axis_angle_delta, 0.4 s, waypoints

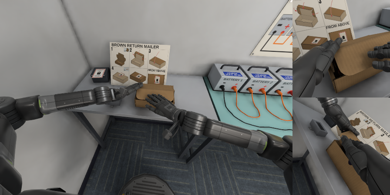R 416 -8 80, 29 26 -92, 68 62 39, 29, tips 55 104 74, 26 141 100, 4 154 102, -18 144 98, -40 124 84. L 511 105 83, 9 -58 -81, -98 11 -19, 30, tips 57 -103 75, 27 -144 97, 4 -153 102, -18 -145 98, -40 -123 85. Base. Camera 80 10 562, 68 8 -73, 11 -99 0

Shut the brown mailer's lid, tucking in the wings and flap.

right position: 2.2 0.5 -2.9; rotation: 0.97 0.07 -0.25 0.1; gripper: 2.8; thumb: 0.1 0.0 0.0; index: 0.1 0.3 -0.2; middle: 0.0 0.0 0.0; ring: 0.0 0.0 0.0; little: -0.1 0.0 -0.1
left position: 0.0 0.0 0.0; rotation: -0.43 0.85 0.29 0.1; gripper: 2.9; thumb: -0.2 -0.1 0.1; index: 0.0 0.1 0.0; middle: 0.0 0.0 0.0; ring: 0.0 0.0 0.0; little: 0.0 0.1 0.0
base: 0.1 0.1 0.0
